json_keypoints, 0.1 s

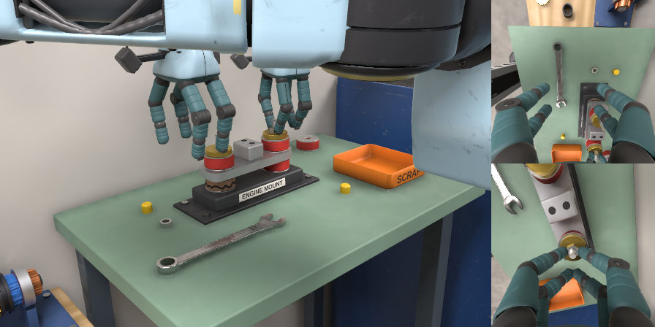R 488 -81 111, 0 0 -100, 96 -29 0, 12, tips 19 -15 131, 19 14 131, -19 6 130, -19 -6 130. L 423 150 149, 1 0 -100, 100 1 1, 66, tips 19 41 131, 19 -41 131, -19 -41 131, -19 41 131. Base. Camera -119 495 346, 73 -59 -35, -64 -77 -4
{"right": {"points": [487.8, -81.1, 230.7, 472.4, -76.0, 110.7, 503.5, -85.5, 110.7], "thumb": [18.7, -14.5, 130.6], "index": [18.6, 14.1, 130.9], "middle": [-18.6, 6.0, 129.8], "ring": [-18.6, -6.4, 130.0]}, "left": {"points": [422.1, 150.3, 268.7, 466.1, 150.4, 149.0, 380.1, 149.9, 148.3], "thumb": [18.7, 41.2, 131.0], "index": [18.6, -40.9, 131.1], "middle": [-18.6, -40.9, 131.0], "ring": [-18.6, 40.7, 130.8]}, "base": [0.0, 0.0, 0.000]}

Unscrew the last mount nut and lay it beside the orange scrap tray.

{"right": {"points": [499.2, -81.1, 230.1, 489.5, -83.9, 110.1, 508.5, -77.7, 110.1], "thumb": [18.6, -8.7, 128.4], "index": [18.6, 5.1, 127.5], "middle": [-18.6, 0.1, 127.2], "ring": [-18.6, -0.5, 127.4]}, "left": {"points": [422.3, 150.1, 268.5, 466.2, 150.2, 148.9, 380.3, 149.8, 148.2], "thumb": [18.7, 41.3, 130.8], "index": [18.6, -41.4, 130.8], "middle": [-18.6, -41.3, 131.0], "ring": [-18.6, 40.1, 130.6]}, "base": [-0.1, 0.0, 0.000]}
